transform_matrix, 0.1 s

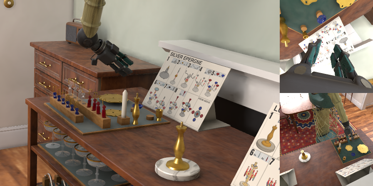R 812 -204 227, 78 -22 -58, 59 56 58, 40. Base. Camera -568 -1636 657, 69 67 -26, 71 -70 7
matrix: -0.194 0.595 0.780 0.812 0.801 0.555 -0.224 -0.204 -0.567 0.581 -0.584 0.227; gripper: 0.040
base: 0.000 0.000 0.000

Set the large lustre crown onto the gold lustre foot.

matrix: -0.004 0.599 0.800 0.820 0.870 0.397 -0.292 -0.151 -0.493 0.695 -0.523 0.215
